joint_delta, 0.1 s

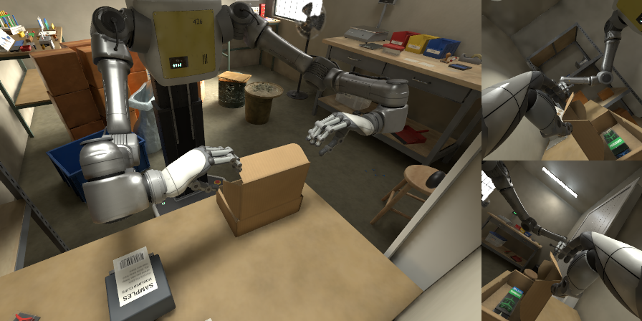R joints 37 16 15 88 98 -98 -54, 647 -142 244, 0 74 -67, 1 67 74, 56, tips 13 15 134, 25 87 135, 7 87 135, -11 87 132. L joints 53 41 -27 63 138 -86 -78, 673 147 246, -13 -73 -67, 12 66 -75, 55, tips 13 -15 134, 25 -87 135, 6 -86 135, -12 -88 131. Torso joints 785. Base. Camera 1011 -331 618, -65 43 -63, 53 85 3

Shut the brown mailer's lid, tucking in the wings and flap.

R496476476506478525494501t500500500i500500500m500500500r500500500 L491479493525484534505501t500500500r500500500 B500500500
